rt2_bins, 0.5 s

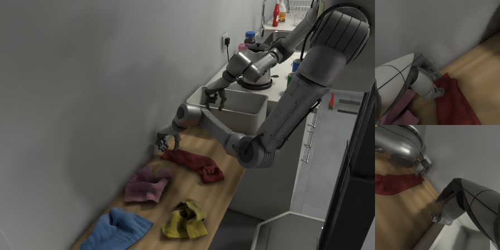R 500 -81 163, 0 0 -100, 94 35 0, 17, tips 15 28 134, 16 75 136, 7 47 80, -11 44 71. L 648 106 42, 0 0 -100, -100 5 0, 30, tips 15 -28 134, 25 -74 135, 6 -74 135, -11 -74 131. Camera 139 1014 818, 35 -77 -54, -92 -38 -6

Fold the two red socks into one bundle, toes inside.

0 128 128 128 128 128 128 212 128 128 128 128 128 128 128 128 128 128 128 128 130 129 120 128 128 128 182 128 128 128 128 128 128 128 128 128 128 128 128
